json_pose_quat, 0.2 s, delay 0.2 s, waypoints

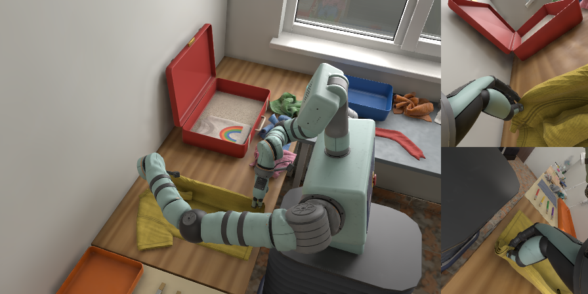R 279 -42 61, 1 -17 -99, 8 98 -17, 0, tips 13 36 102, 19 46 105, 3 46 104. L 649 -38 60, 1 -14 -99, -43 89 -13, 0, tips 14 -34 103, 18 -48 105, 3 -46 104. Base. Camera 127 922 1171, 22 -71 -67, -94 -34 4
{"right": {"position": [0.279, -0.042, 0.061], "rotation": [0.007, 0.039, 0.996, -0.084], "gripper": 0.000, "thumb": [0.013, 0.036, 0.102], "index": [0.019, 0.046, 0.105], "middle": [0.003, 0.046, 0.104]}, "left": {"position": [0.649, -0.038, 0.060], "rotation": [0.012, 0.220, -0.973, 0.068], "gripper": 0.000, "thumb": [0.014, -0.034, 0.103], "index": [0.018, -0.048, 0.105], "middle": [0.003, -0.046, 0.104]}, "base": [0.000, 0.000, 0.000]}

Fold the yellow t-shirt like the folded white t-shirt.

{"right": {"position": [0.278, -0.012, 0.096], "rotation": [0.005, 0.039, 0.994, -0.103], "thumb": [0.017, 0.060, 0.089], "index": [0.016, 0.026, 0.095], "middle": [0.004, 0.039, 0.100]}, "left": {"position": [0.649, -0.009, 0.096], "rotation": [0.022, 0.216, -0.971, 0.101], "thumb": [0.017, -0.060, 0.089], "index": [0.016, -0.027, 0.095], "middle": [0.004, -0.037, 0.100]}}
